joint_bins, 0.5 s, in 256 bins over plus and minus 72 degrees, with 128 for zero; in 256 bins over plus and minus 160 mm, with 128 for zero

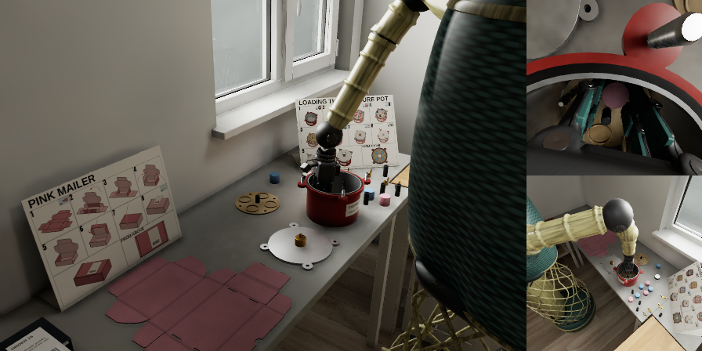R joints 107 15 23 100 -76 -23 2, 697 -141 62, 3 6 -100, 90 -45 0, 34. Torso joints 837. Base. Camera -343 756 810, 76 -49 -44, -54 -84 0

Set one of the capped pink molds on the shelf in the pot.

127 128 128 127 128 128 128 67 128 128 128 128
